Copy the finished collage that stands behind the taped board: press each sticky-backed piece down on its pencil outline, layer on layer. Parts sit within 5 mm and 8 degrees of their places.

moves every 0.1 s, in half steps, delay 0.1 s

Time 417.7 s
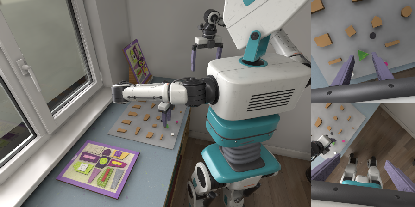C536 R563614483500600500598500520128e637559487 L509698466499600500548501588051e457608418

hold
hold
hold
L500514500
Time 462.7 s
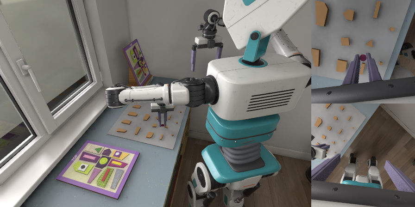C536 R563614483500600500598500520128e638559487 L500696457500600501600500503019e453603403

L412498439499514502500
L412500439499512502500
L410500436500512500500e518472411
L410500436500512500500e524478419
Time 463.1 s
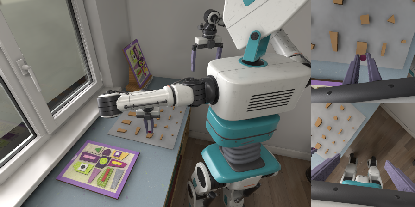C536 R563614483500600500598500520128e638559487 L480695443500600500600500493019e454596379

L412500439499514502500e525482430
L410502438499514502500e524484445
L410504438500512500500e523482448
L410504438500512500500e519484462
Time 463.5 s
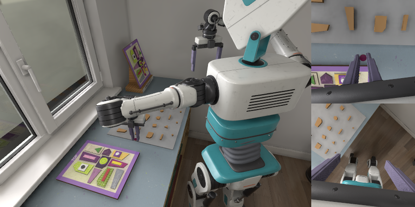C536 R563614483500600500598500520128e638559487 L462695430500600500599500484019e459591363

L410506438499514502500e517490472
L412506437499514502500e516496475
L412504439499514502500
L415504442499512502500
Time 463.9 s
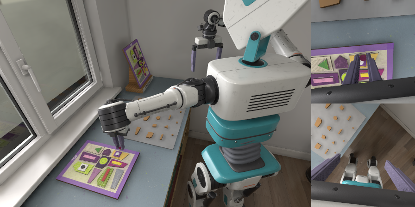C536 R563614483500600500598500520128e638559487 L440697415500600500596500474019e464589355

L423508444500512500500
L440506457500510500500
L460502474499506502500
L481502486
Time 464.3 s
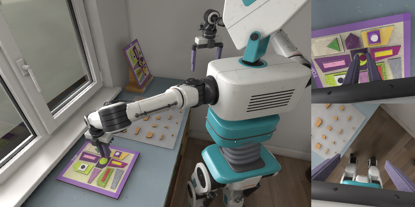C536 R563614483500600500598500520128e637559487 L423698403501600501594499466019e464589355

hold
L500500500
hold
L500502500
L500512500e497508503
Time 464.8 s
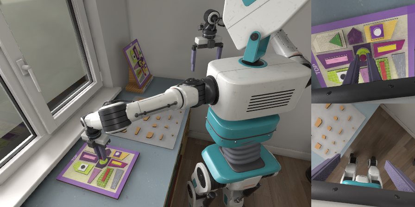C536 R563614483500600500598500520128e637559487 L420698401500600500594500465019e464589355

L500522500e493512508
L499522502e493508510
L499516502e496504507
L500508500
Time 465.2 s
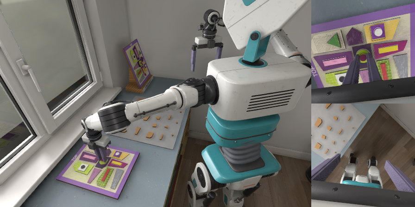C536 R563614483500600500598500520128e637559487 L420702401500600500594500465019e463591357

L500504500500500500510
L500502500500500500506
hold
hold
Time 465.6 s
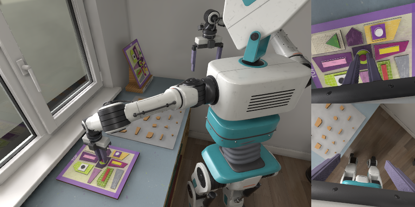C536 R563614483500600500598500520128e637559487 L420703401500600500594500465019e462591357

hold
hold
hold
hold
L500490500
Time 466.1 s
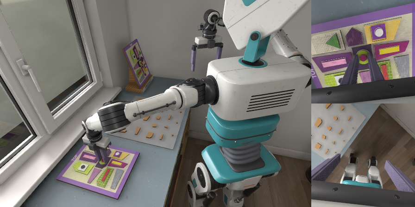C536 R563614483500600500598500520128e637559487 L420703401500600500594500465025e462591357

L500482500
L500488500
L500496500
L499498502
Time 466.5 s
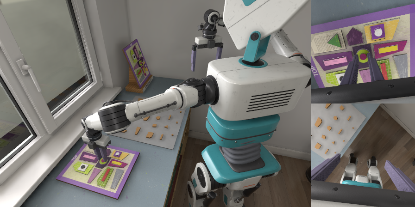C536 R563614483500600500598500520128e637559487 L420700401500600500594500465025e463590356

L499500502500500500475
hold
L500500500
hold
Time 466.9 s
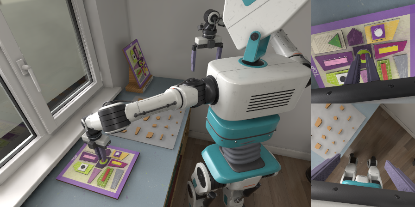C536 R563614483500600500598500520128e637559487 L420700401500600500594500465004e463590356

hold
hold
L500504500
L500508500
L500514500
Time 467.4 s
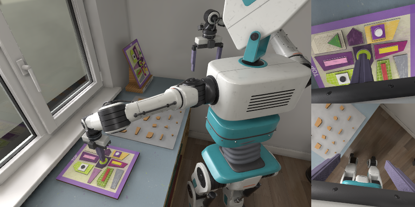C536 R563614483500600500598500520128e637559487 L420701401500600500594500465000e463590356

L500518500
L500514500
hold
hold
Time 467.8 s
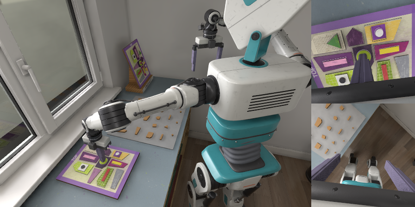C536 R564614483500600500598500520128e637559487 L420702401500600500594501465000e462591358

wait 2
L500502500
L502486501501500498540
L505466504500500500540
L510448507500500500540e516492475
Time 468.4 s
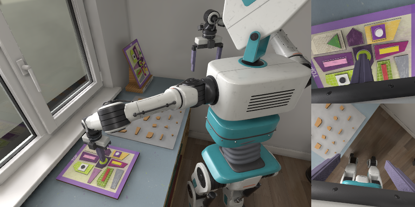C536 R563614483500600500598500520128e637559487 L420701402500600500594500465000e463590357

L517430513500500500540e519488472
L523414521500500500540e521486471
L527410522498500499540
L527416522500500500540
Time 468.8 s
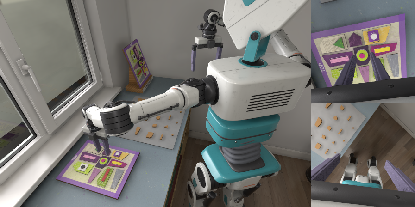C536 R563614483500600500598500520128e637559487 L424686404500600500594500465048e467587351

L522434517501500498540
L515456513499500498540
L508478509
L503494503
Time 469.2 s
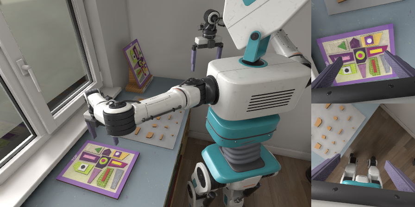C536 R563614483500600500598500520128e637559487 L429671408500600500594500465128e469585348

hold
hold
hold
hold
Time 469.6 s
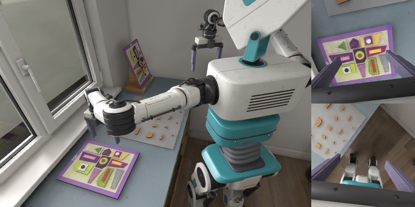C536 R563614483500600500598500520128e637559487 L429670409500600500594500465128e469584348

hold
hold
hold
hold
